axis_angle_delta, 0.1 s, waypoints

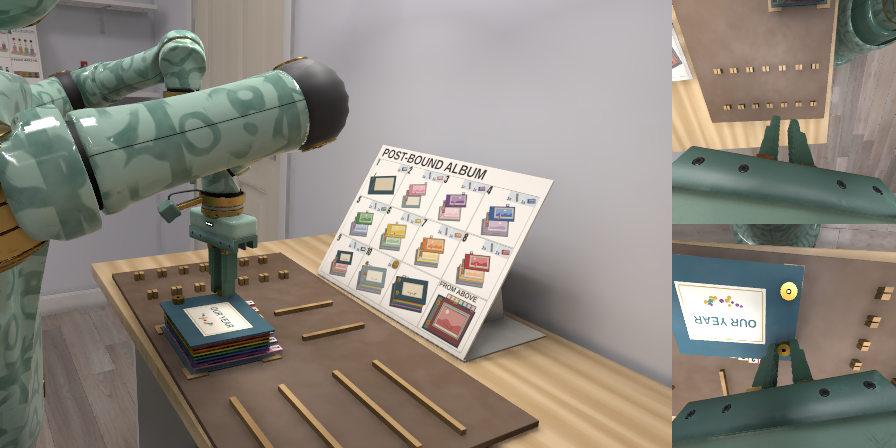R 427 58 69, 1 0 -100, -27 96 0, 17. L 436 262 209, 1 0 -100, -95 30 -1, 13. Camera 111 -741 401, 53 81 -25, 84 -54 5

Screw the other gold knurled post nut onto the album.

right position: 0.0 0.0 -0.1; rotation: 0.01 0.00 -1.00 51.0; gripper: 1.0
left position: 0.0 0.0 0.0; rotation: -0.83 0.02 0.56 0.5
